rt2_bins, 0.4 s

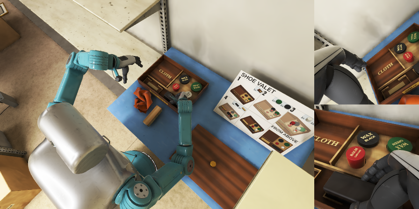R 608 -37 47, -16 58 -80, 97 -7 -25, 43, tips 15 17 125, 21 74 125, 4 76 126. L 500 132 326, 0 0 -100, -100 0 0, 96, tips 15 12 123, 21 -106 124, 4 -106 125. Base. Camera 249 -313 987, 26 33 -91, 61 -78 -11

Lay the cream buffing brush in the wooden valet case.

0 128 128 158 128 128 128 129 128 126 128 128 130 128 128 129 128 128 128 128 128 128 128 0 128 128 128 128 128 128 128 128 128 128 128 128
